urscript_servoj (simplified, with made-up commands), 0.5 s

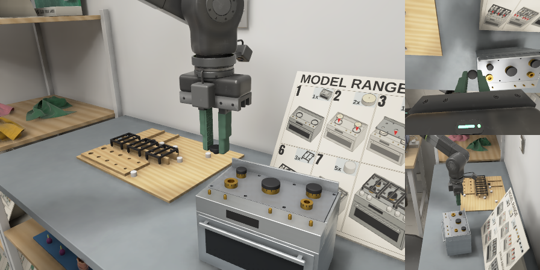R joints 39 43 73 0 63 -37, 451 -405 179, 0 1 -100, -5 -100 -1, 21. Torso joints 482. Base. Camera 5 -650 393, 80 49 -36, 51 -86 -4
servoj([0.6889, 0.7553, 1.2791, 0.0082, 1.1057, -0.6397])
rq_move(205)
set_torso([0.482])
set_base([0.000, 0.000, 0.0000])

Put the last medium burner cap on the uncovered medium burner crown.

servoj([0.7931, 0.7994, 1.2572, 0.0023, 1.0817, -0.7407])
rq_move(228)
set_base([0.000, 0.000, -0.0002])
